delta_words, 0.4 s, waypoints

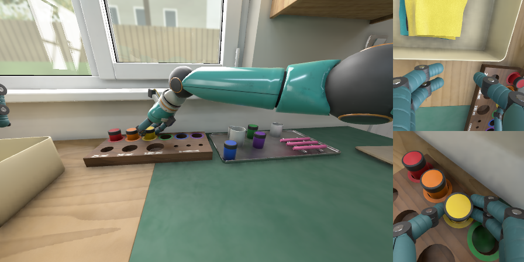R -166 174 434, -58 70 42, 58 0 82, 33, tips 0 -26 145, 12 24 147, -12 24 147. L -329 69 183, -3 98 17, -20 -18 96, 42, tips 0 30 145, 12 -29 147, -12 -29 147. Base. Head -12 22. Camera 233, 0 37 93, 100 0 0

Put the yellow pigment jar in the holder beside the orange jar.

R down 2 close 14t500504499i500497500m500496499 L down 1 close 1t500501500i500499500m500499500 B500500500 E502505
